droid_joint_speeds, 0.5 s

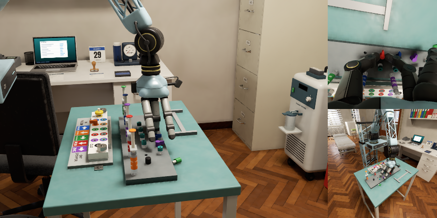R joints 16 37 -7 111 3 31 67, 634 -243 41, 0 -5 -100, -3 -100 5, 11, tips 0 -18 176, 30 120 161, 0 16 178, -30 120 161. Torso joints 523. Camera 395 -1228 466, 25 91 -34, 96 -27 -1

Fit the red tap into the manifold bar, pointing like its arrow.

[0.06, -0.26, 0.05, 0.03, -0.08, 0.20, -0.27, 1.00, 0.000, 0.000, 0.000, 0.000, -0.018, 0.012, 0.000, 0.000, 0.000, 0.000, -0.018, 0.012, 0.000]
